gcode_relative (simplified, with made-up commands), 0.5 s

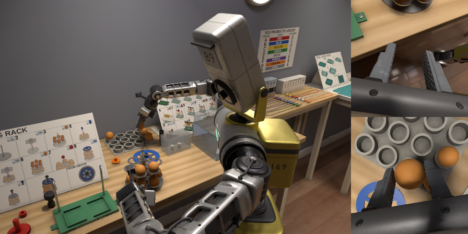R 465 -485 1007, 46 -12 -88, -24 -97 1, 42. L 358 65 988, 2 -72 -69, -100 -3 0, 40. Base. Camera 198 770 1617, 6 -91 -41, -100 -7 0

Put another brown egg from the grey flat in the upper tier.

T1 G91 G1 X-25.4 Y90.8 Z11.8 A0.0 B0.0 C20.1 S37.6
